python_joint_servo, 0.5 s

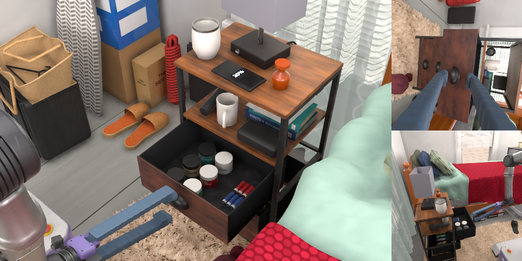R joints 88 111 87 97 73 -106, 437 -422 88, 95 1 -31, 31 -2 95, 58. Torso joints 204. Camera -78 -1045 1102, 54 51 -67, 66 -75 -4
arm.servo_j([1.531, 1.932, 1.512, 1.695, 1.277, -1.849])
arm.gripper.move(0.058)
torso.move(0.204)

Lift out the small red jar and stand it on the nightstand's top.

arm.servo_j([1.432, 1.640, 1.754, 1.673, 0.998, -1.661])
arm.gripper.move(0.068)
